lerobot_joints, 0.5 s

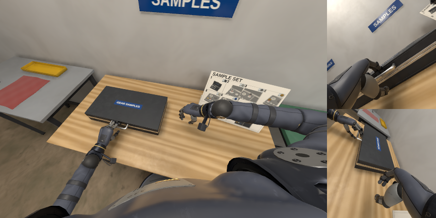R joints 35 74 -62 135 42 -46 32, 389 -206 155, 3 2 -100, 80 60 4, 31, tips 15 24 124, 24 69 125, 6 70 125, -10 41 66, -21 39 60. L joints -17 31 -15 100 -13 13 36, 476 197 55, 67 -33 -66, -59 29 -75, 38, tips 15 -20 124, 24 -74 125, 6 -74 125, -10 -41 65, -22 -39 58. Torso joints 801. Base. Head -13 54. Camera 121 -16 682, 57 -13 -81, -22 -98 0
{"right_j1.pos": 34.5, "right_j2.pos": 74.5, "right_j3.pos": -61.8, "right_j4.pos": 135.4, "right_j5.pos": 42.1, "right_j6.pos": -46.4, "right_j7.pos": 32.0, "right_grip.pos": 32, "right_thumb_x.pos": 14.9, "right_thumb_y.pos": 23.7, "right_thumb_z.pos": 124.1, "right_index_x.pos": 23.7, "right_index_y.pos": 69.4, "right_index_z.pos": 125.0, "right_middle_x.pos": 6.1, "right_middle_y.pos": 69.8, "right_middle_z.pos": 124.9, "right_ring_x.pos": -9.9, "right_ring_y.pos": 40.5, "right_ring_z.pos": 66.1, "right_little_x.pos": -21.5, "right_little_y.pos": 39.1, "right_little_z.pos": 60.0, "left_j1.pos": -16.5, "left_j2.pos": 31.2, "left_j3.pos": -14.9, "left_j4.pos": 100.0, "left_j5.pos": -12.9, "left_j6.pos": 12.7, "left_j7.pos": 36.4, "left_grip.pos": 40, "left_thumb_x.pos": 15.2, "left_thumb_y.pos": -20.5, "left_thumb_z.pos": 124.4, "left_index_x.pos": 23.8, "left_index_y.pos": -73.6, "left_index_z.pos": 125.2, "left_middle_x.pos": 6.2, "left_middle_y.pos": -73.8, "left_middle_z.pos": 125.0, "left_ring_x.pos": -9.6, "left_ring_y.pos": -40.8, "left_ring_z.pos": 64.5, "left_little_x.pos": -21.8, "left_little_y.pos": -39.4, "left_little_z.pos": 58.4, "t1.pos": 801.0, "forward.pos": 0.0, "left.pos": 0.0, "turn_left.pos": 0.0, "pan.pos": -12.5, "tilt.pos": 54.5}

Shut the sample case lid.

{"right_j1.pos": 34.5, "right_j2.pos": 74.5, "right_j3.pos": -61.8, "right_j4.pos": 135.5, "right_j5.pos": 42.0, "right_j6.pos": -46.4, "right_j7.pos": 32.1, "right_grip.pos": 32, "right_thumb_x.pos": 14.6, "right_thumb_y.pos": 23.1, "right_thumb_z.pos": 123.9, "right_index_x.pos": 23.6, "right_index_y.pos": 70.3, "right_index_z.pos": 125.5, "right_middle_x.pos": 6.2, "right_middle_y.pos": 70.1, "right_middle_z.pos": 124.9, "right_ring_x.pos": -9.9, "right_ring_y.pos": 40.6, "right_ring_z.pos": 65.9, "right_little_x.pos": -21.3, "right_little_y.pos": 39.1, "right_little_z.pos": 60.0, "left_j1.pos": -20.1, "left_j2.pos": 33.1, "left_j3.pos": -12.9, "left_j4.pos": 104.5, "left_j5.pos": -12.2, "left_j6.pos": 11.7, "left_j7.pos": 36.8, "left_grip.pos": 40, "left_thumb_x.pos": 15.0, "left_thumb_y.pos": -20.3, "left_thumb_z.pos": 124.4, "left_index_x.pos": 23.1, "left_index_y.pos": -73.6, "left_index_z.pos": 125.2, "left_middle_x.pos": 6.2, "left_middle_y.pos": -73.7, "left_middle_z.pos": 125.0, "left_ring_x.pos": -9.6, "left_ring_y.pos": -39.9, "left_ring_z.pos": 66.2, "left_little_x.pos": -20.9, "left_little_y.pos": -39.5, "left_little_z.pos": 59.2, "t1.pos": 801.0, "forward.pos": 0.0, "left.pos": 0.0, "turn_left.pos": 0.0, "pan.pos": -12.5, "tilt.pos": 54.5}
